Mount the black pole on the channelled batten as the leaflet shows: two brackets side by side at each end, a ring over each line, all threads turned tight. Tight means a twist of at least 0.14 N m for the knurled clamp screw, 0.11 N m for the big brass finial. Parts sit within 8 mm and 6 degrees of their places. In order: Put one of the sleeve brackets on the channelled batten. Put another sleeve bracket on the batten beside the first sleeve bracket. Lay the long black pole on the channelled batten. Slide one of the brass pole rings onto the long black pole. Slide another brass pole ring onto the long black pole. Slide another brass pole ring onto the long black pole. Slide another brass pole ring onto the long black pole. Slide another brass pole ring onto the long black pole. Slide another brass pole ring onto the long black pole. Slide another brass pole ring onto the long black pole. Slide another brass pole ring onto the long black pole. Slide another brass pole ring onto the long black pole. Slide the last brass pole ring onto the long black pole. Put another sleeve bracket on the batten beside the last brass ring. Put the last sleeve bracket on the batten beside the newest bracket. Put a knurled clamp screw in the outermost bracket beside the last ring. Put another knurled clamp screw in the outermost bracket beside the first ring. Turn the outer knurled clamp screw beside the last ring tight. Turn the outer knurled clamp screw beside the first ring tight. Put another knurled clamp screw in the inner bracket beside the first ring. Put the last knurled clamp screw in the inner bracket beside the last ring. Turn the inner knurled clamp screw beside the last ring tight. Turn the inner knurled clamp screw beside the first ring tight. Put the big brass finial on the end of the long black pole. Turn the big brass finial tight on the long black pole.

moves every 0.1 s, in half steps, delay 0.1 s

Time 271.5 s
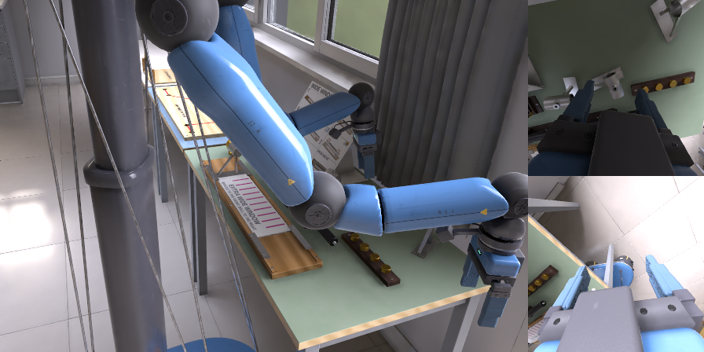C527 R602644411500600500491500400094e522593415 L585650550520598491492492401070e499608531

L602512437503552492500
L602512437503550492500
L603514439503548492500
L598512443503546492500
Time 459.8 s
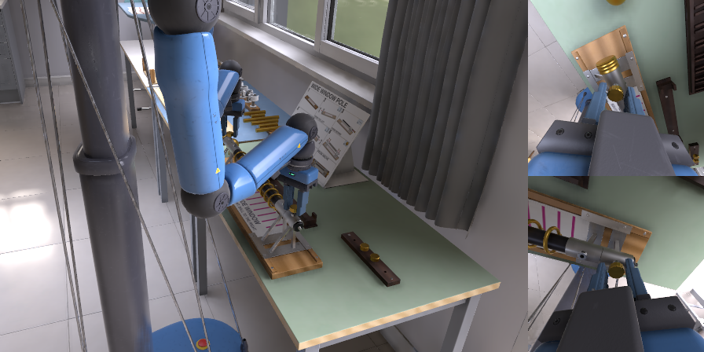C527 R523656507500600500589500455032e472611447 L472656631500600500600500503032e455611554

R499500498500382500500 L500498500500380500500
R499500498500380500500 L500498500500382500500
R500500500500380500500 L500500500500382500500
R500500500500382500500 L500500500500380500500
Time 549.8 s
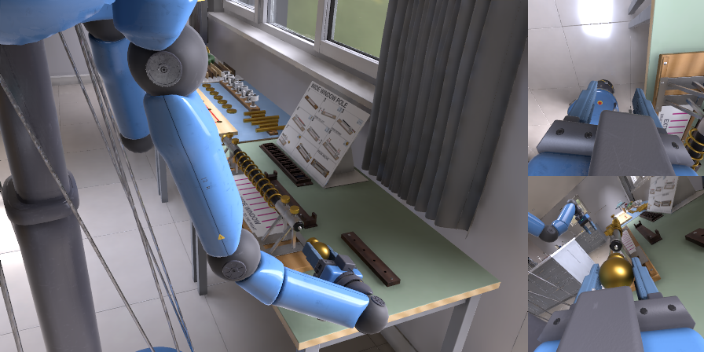C527 R535664478462500593586538535051e488625418 L420659624500600504600500501060e415621546

L533490519500566500500
L533492519501566502500
L535492519501566502500
L535490519501566502500
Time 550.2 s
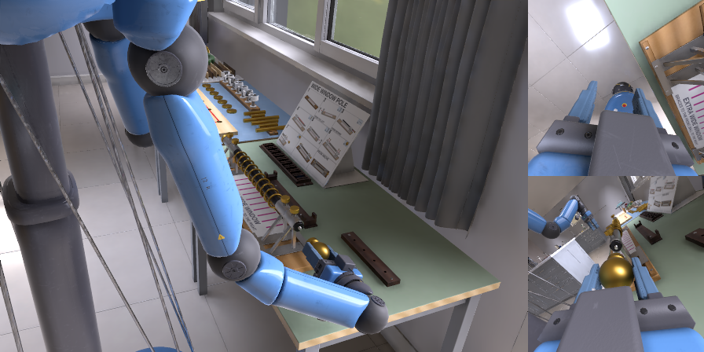C527 R535664478462500593586538535051e488625418 L427657628501600503588501453060e418619551

L535490519501566502500
L537492518501566502500
L537492518500566500500
L536492516500566500500
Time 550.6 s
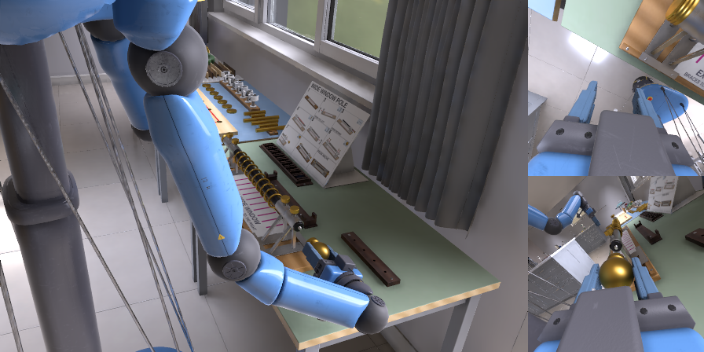C527 R535664478462500593586538535051e488625418 L436656633501600503554502416060e421616556

L537494513501566502500
L538494515501566502500
L537494513501566502500
L539494513500566500500
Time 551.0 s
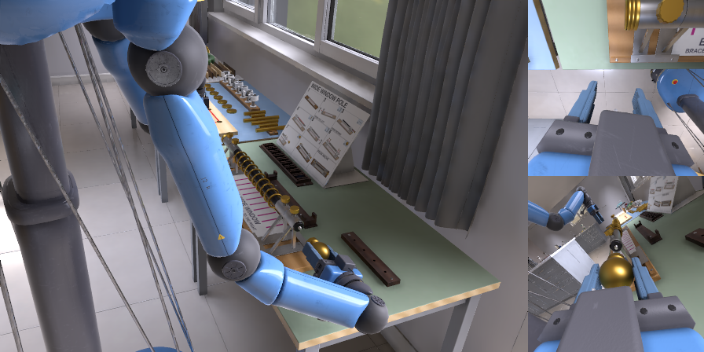C527 R535664478462500593586538535051e488625418 L444654636501600502507502400060e425613560

L541494512500566500500
L543494511501566502500
L542498509501566502500
L542498509500566500500
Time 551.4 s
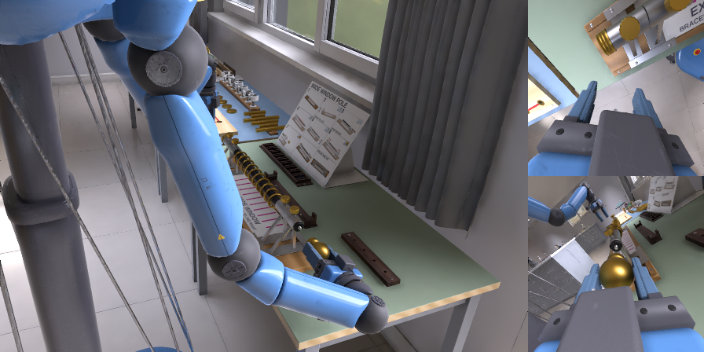C527 R535664478462500593586538535051e488625418 L453653639501600501457502410060e429610564

L543498507500564500500
L543498507501564502500
L538500505501558502500
L533500502500548500500
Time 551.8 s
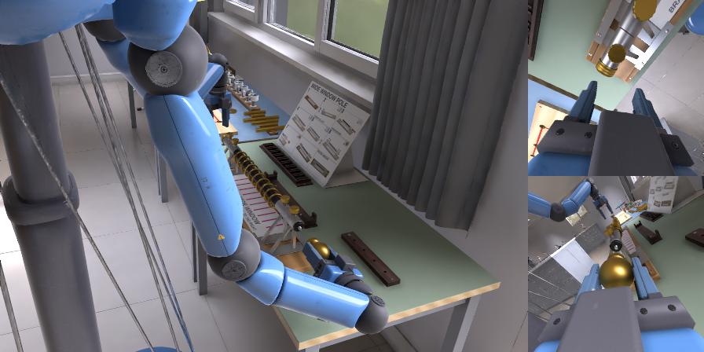C527 R535664478462500593586538535051e488625418 L462653640500600501420501440060e434606566

L524502501500536500500
L518500502500524500500
L509498501500512500500
hold
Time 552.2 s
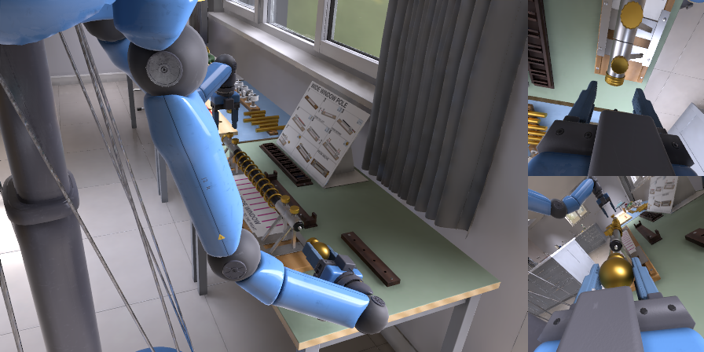C527 R535664478462500593586538535051e488625418 L468653641500600500408500462060e436605568

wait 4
L498500501
hold
hold
R493498516 L500518500
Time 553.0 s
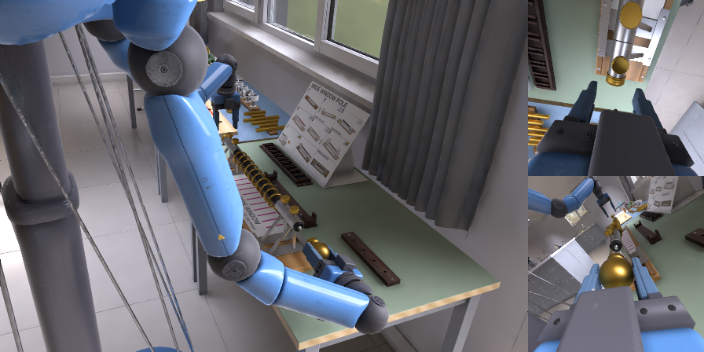C527 R535664478462500593586538535051e488625418 L467654641500600500408500462060e436605568

R489498532 L502538499
R484498541 L502550499498500501500
R482498543 L501548502
R485498538 L501540502
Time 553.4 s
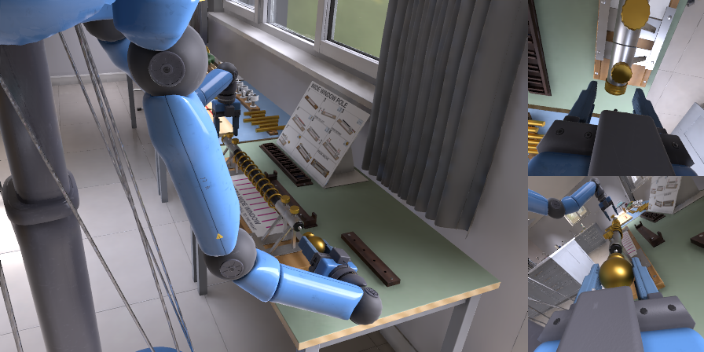C527 R532664486462500592586538535051e485626420 L468663641500600499408500462060e437604568

R489498528 L500530500
R494500513 L499516498
L499504498
L500500500
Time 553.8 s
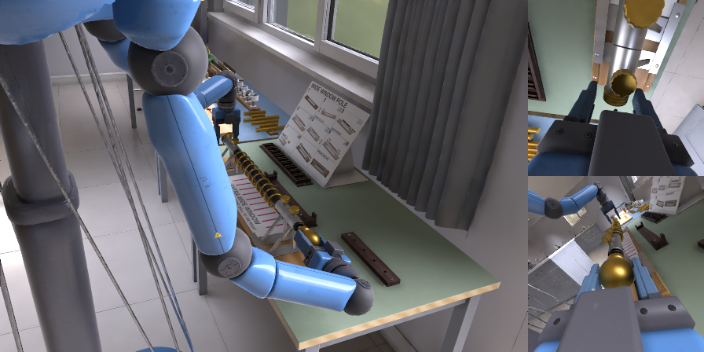C527 R530664490462500593586538535051e484626421 L468668641500600499408500462060e436605568

R500498500 L500500500500500500468
hold
hold
hold
hold
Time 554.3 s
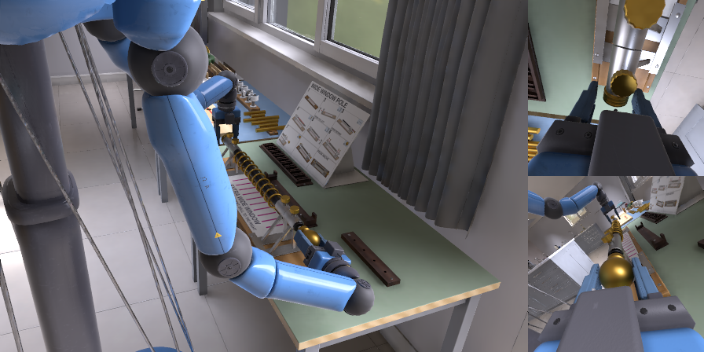C527 R530664490462500593586538535051e484626421 L468668641500600499408500462044e437604568

hold
hold
hold
R497500503
R497500508
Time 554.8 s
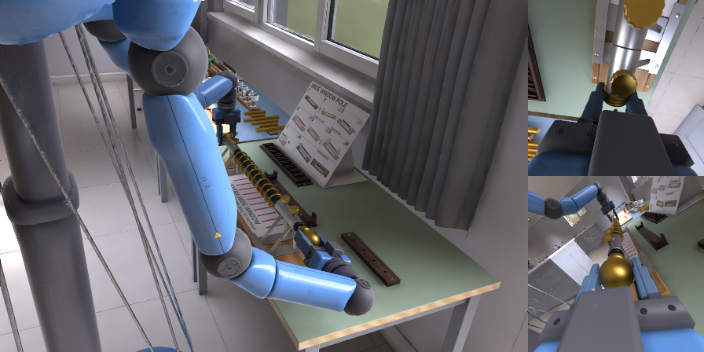C527 R530664490462500593586538535051e484626421 L468668641500600499408500462037e437604568

R495500510
R495498510
R495498510
R495500508
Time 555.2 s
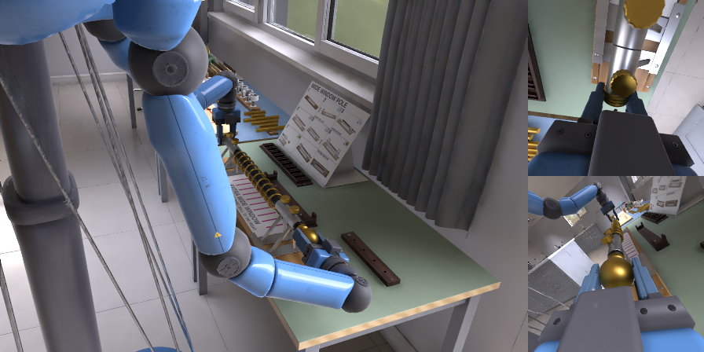C527 R529664492462500593586538535051e483626421 L468668641500600499408500462037e437604568

R498500505
L500498500
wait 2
R499500503481500546500
R499500503462500592500
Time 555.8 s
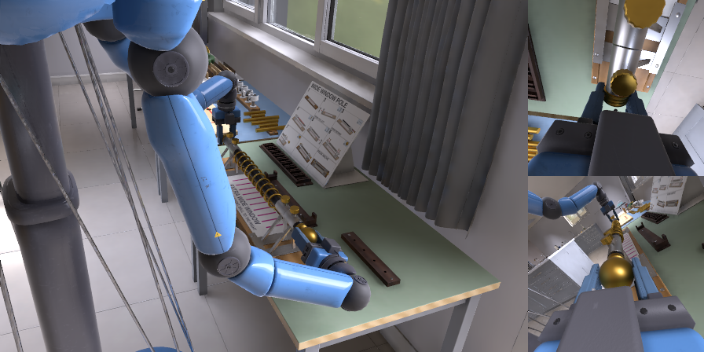C527 R529664493462499593584542535051e483626421 L468668641500600499408500462037e437604568

R499500503456500609500
R498500501455500612500
R498500501455500612500
R499500503455498612500
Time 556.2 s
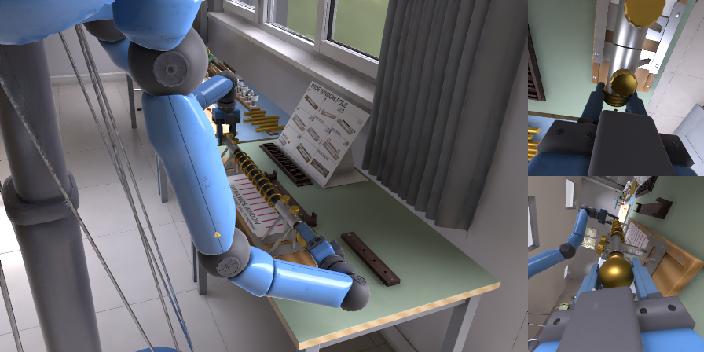C527 R529664493463500593524597510051e483626421 L468668641500600499408500462037e437604568

R499500503455498612500
R499500503455500612500
R498500501455500612500
R498500501455500612500
